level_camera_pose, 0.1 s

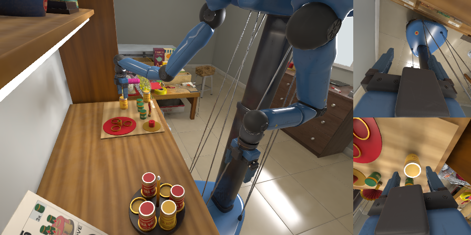R -325 523 1098, 0 100 0, -66 0 75, 71. L 278 514 477, 0 100 0, -45 0 89, 94. Base. Camera 645, 4 53 85, 100 -8 0
R419631525500600500434500575071 L569628369500600500455500589094 B500500500

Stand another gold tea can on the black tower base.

R419632525500600500434500575071
